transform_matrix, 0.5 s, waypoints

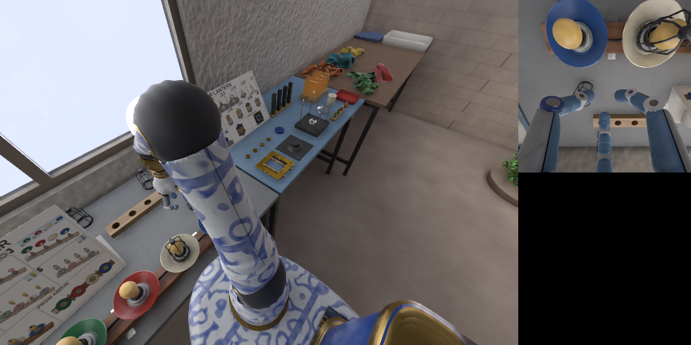R 449 -47 1004, 2 0 -100, 51 86 1, 35, tips 0 -26 147, 22 13 146, -22 13 146. Base. Camera -12 90 1602, 40 -51 -76, -78 -62 0
matrix: -0.860 0.509 0.016 0.449 0.509 0.861 0.003 -0.047 -0.012 0.010 -1.000 1.004; gripper: 0.035; thumb: 0.000 -0.026 0.147; index: 0.022 0.013 0.146; middle: -0.022 0.013 0.146
base: 0.000 0.000 0.000

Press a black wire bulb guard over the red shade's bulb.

matrix: -0.855 0.518 0.016 0.508 0.518 0.855 -0.006 -0.111 -0.016 0.003 -1.000 0.969; gripper: 0.036; thumb: 0.000 -0.025 0.146
